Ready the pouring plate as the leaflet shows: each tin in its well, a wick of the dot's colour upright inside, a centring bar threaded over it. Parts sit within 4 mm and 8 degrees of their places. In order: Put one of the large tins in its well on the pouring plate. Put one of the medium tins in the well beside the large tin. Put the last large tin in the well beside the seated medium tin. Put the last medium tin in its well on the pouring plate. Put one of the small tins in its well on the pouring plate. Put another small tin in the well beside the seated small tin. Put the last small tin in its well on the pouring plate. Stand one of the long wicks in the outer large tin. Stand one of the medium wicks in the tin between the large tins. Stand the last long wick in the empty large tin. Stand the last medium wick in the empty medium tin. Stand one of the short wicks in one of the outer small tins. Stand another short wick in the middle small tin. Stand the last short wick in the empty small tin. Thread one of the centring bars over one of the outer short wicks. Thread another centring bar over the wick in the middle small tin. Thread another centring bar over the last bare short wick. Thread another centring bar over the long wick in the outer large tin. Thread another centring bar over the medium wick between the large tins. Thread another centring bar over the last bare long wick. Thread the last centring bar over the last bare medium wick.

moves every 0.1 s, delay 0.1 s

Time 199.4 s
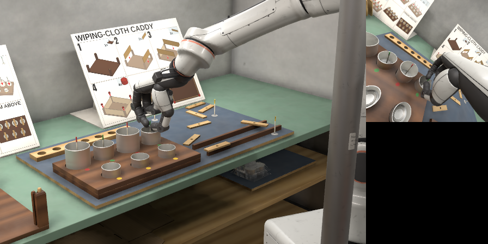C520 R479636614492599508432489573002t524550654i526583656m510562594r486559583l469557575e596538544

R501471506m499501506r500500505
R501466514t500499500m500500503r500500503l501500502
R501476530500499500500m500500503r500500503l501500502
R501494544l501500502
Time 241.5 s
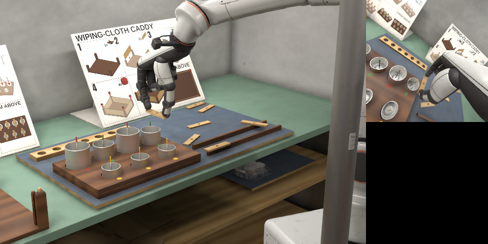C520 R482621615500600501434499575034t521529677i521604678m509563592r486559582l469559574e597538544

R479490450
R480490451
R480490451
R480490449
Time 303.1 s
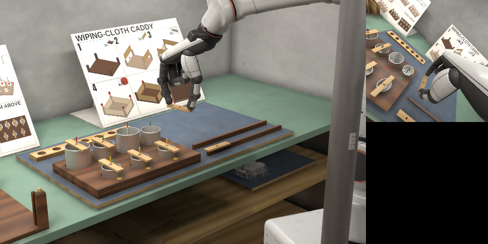C520 R497618618501600501424500566033t522532676i522607678m509563591r486560582l469558574e606538538

R458488475499507501500
R459490475499508501500
R461494477500506501500
R465498479500503501500
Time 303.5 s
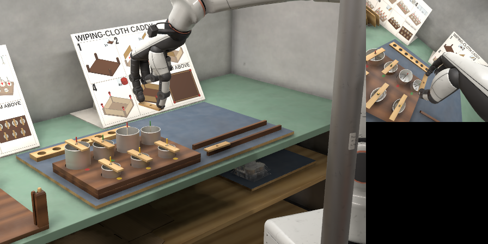C520 R478613608501600500432500573033t522532676i522607678m509563591r486560582l469558574e598538543

R477503486
R488507492
R495507497500500501500
R500505499
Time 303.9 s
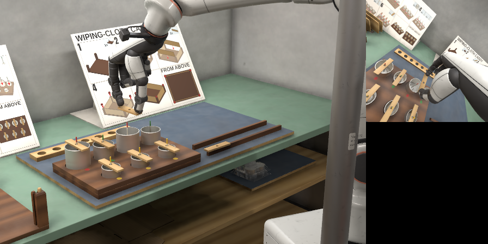C520 R467614601501600500434500575033t522532676i522607678m509563591r486560582l469558574e589539545

hold
hold
hold
hold
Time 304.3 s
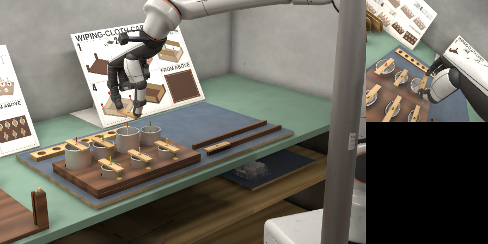C520 R466616601500600500434500575033t522532676i522607678m509563591r486560582l469558574e589539545

hold
hold
R501500501
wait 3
R500502499500501500500
R499505498
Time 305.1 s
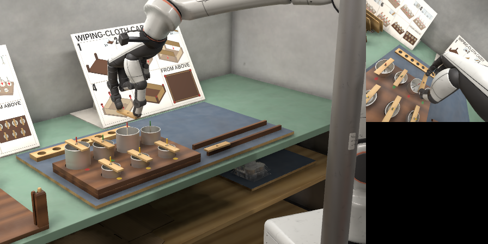C520 R466616601500600500434500575033t522532676i522607678m509563591r486560582l469558574e589539546

R499508497500501500500
R499509497
R500511498
R501513499
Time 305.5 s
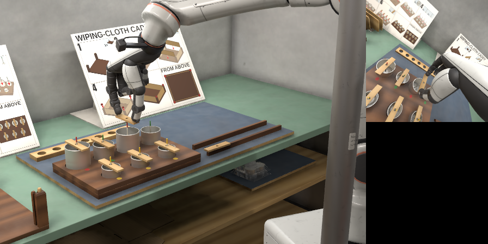C520 R465620600500600500435500576033t522532676i522607678m509563591r486560582l469558574e588539546

R501513500
R501512499
R501508500
R501504500500500501500
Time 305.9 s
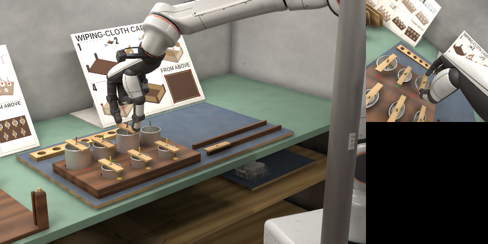C520 R465625600500600500435500576033t522532676i522607678m509563591r486560582l469558574e587539546

hold
R501500500
hold
hold
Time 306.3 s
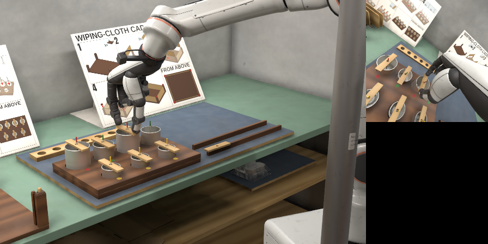C520 R465626600500600500435500576033t522532676i522607678m509563591r486560582l469558574e587539546

hold
R501500500t500499500i500499500m500499503r499499502l501499502
Rt499492501i499504500m500499508r499500505l500499502
Rt499486501i499508500m500500509r500499505l501498508
Rt500487500i500509500m500500509r501496506l500499505
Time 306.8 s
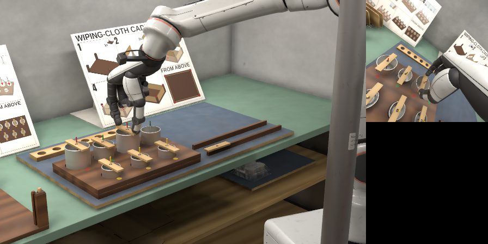C520 R465626600500600500435500576034t522530676i522607678m509562595r486559584l470558576e587539546

Rt500492500i500507500m500500507r501497506l500500505
Ri500502500l500500503
hold
Ri500499500r499501502
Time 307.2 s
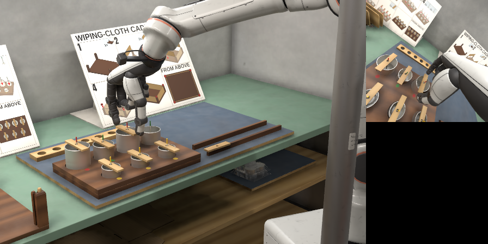C520 R465627600500600500435500576052t521517677i521617678m509562605r487556591l469557583e587539546

R501498500t500502500i500498500l501499501
R501492500t500505500i500497500m500500499l501499500
R504486500t500501500i500499500m500499500l500499501
R517484501t500503500i500496500m500500499r500501500l500500499
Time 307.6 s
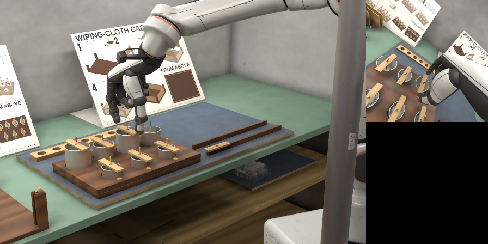C520 R465625600500600500435500576048t521519677i521614678m509562605r486557593l470555584e587539546

R529488503500498500500t500499500i500500499m500500501l500500501
R527493503499491500500i500501500l501500500
R517498502499485499500i500502500r500500501
R512501502500483499500
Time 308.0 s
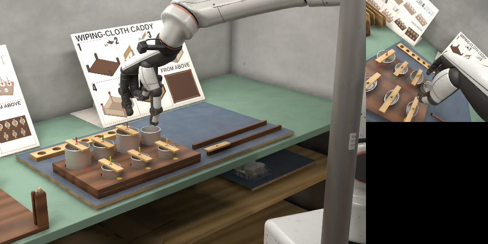C520 R475620601499600500428500570048t521519677i521614678m509562606r486557593l470555585e596538543

R513501502500482500500
R515501502500482500500
R516501502499482500500
R518503502499482500500
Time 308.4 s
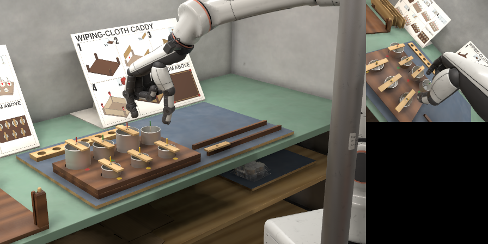C520 R480621601500600501412500548049t521519677i521615678m509562606r486557594l470555585e601538542

R520503503499482501500
R522504503499482501500
R524504503499482500500
R525505503499482499500
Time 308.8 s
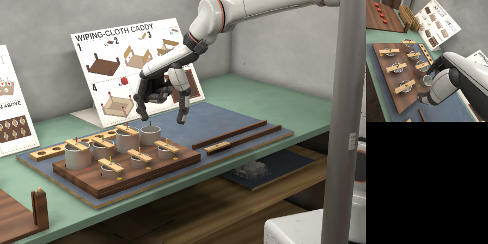C520 R489623602499600501402499522049t521519677i521615678m509562606r486557594l470555585e604538540

R524505503500482500500
R524505503499482500500
R525505503499482499500
R523505503499482499500
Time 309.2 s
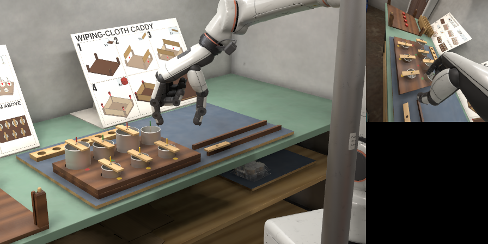C520 R499625604499600501400499495049t521519677i521615678m509562606r486557594l470555585e604538539

R521505503499482499500
R519505502499482498500
R518504502499481498500
R516504502499481498500
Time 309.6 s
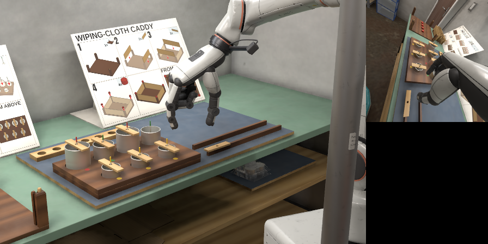C520 R508627605498600501405499468049t521519677i521615678m509562606r486557594l470555585e602538541

R514505502499482498500
R513505501499482498500
R514505501499483499500
R520509503499488499500
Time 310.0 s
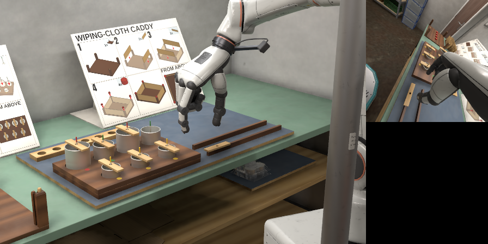C520 R513629605498600501418499443049t521519677i521615678m509562606r486557594l470555585e598538546

R526513503499493498500
R522515502
R514513501
R507510500
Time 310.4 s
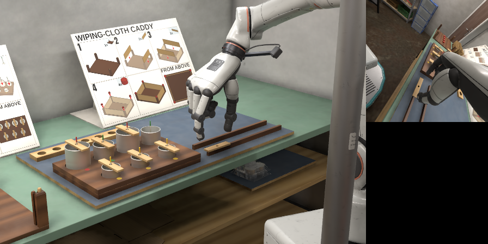C520 R522635606498600500423499436049t521519677i521615678m509562606r486557594l470555585e597538548

R503506500
hold
hold
hold
R501501500
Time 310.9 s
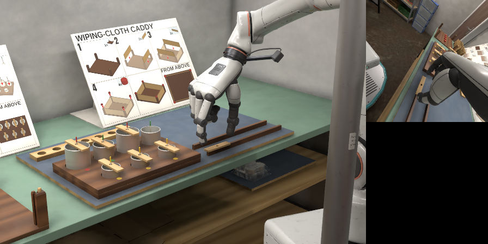C520 R523637606500600500423500436049t521519677i521615678m509562606r486557594l470555585e597538549

R501503500
R502505500
R502505500
R501507500
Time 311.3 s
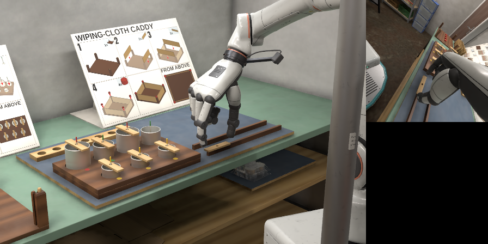C520 R523639606500600500423500436049t521519677i521615678m509562606r486557594l470555585e596538550

R500508500
R500505500
R501502500
hold
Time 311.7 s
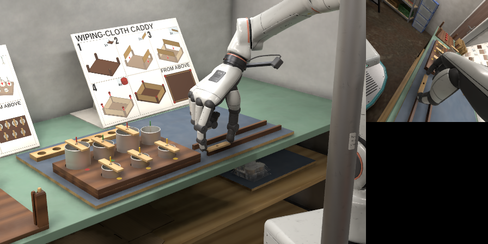C520 R523641607500600500423500436049t521519677i521615678m509562606r486557594l470555585e596539551

Rt500505500i500495500
hold
R501499499t500506500i500495500
Rt500501500i500499500
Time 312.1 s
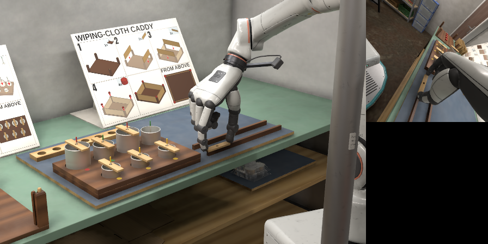C520 R523641607500600500423500436043t521522677i521611678m509562606r486557594l470555585e596539551

Rt500506499i500494499m500500497r500500497l500501498
Rt501507499i501493499m500499495r500500496l501500496
Rr500500496l501500496
Rt500505499i500495500m500500495r500500496l501501496
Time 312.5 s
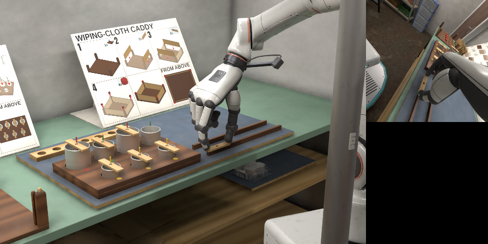C520 R523641606500600500423500436035t522528676i522606677m509562602r486557591l470556582e596539550

Ri500496500m500500495r500500496l501501496
Rr500501496
Rm500500496r500501496l500501497
R501498500m500500496r500501496l500501497
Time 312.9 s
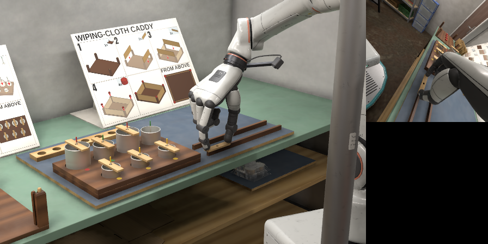C520 R523641606500600500423500436034t521529676i521605678m509561597r486557586l470557578e596539550

R501494500m500501496
R498487501r499502498l500501498
R493480501m500501498r499502498
R487477502500502500500m500501499
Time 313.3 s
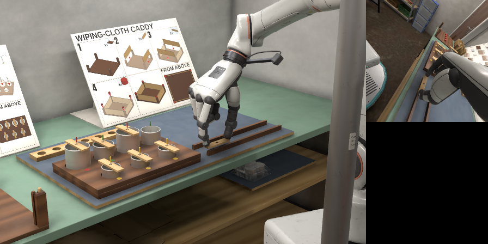C520 R522638607500600500423500436034t521528676i521605678m509562592r486559582l470558574e596538550

R481479503500506500500r500501499
R482485503500510500500
R487490502500515500500
R490492501500518501500
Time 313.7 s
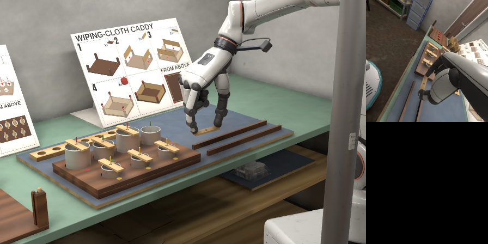C520 R515630608501600500417501445035t521528676i521605678m509563591r486560581l469559574e596538549

R492493501501519501500
R491494501501519501500
R490493501501519501500
R489493502501519501500
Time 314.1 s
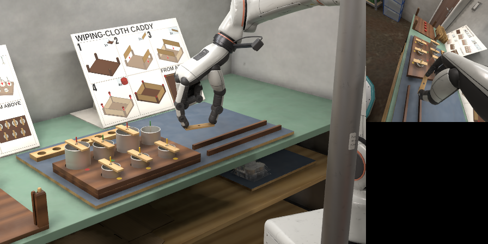C520 R510627609501600500404501471035t521528676i521605678m509563591r486560581l469559574e599538544

R488492502501518501500
R486492502501518501500
R485492502501518501500
R484491502501519501500
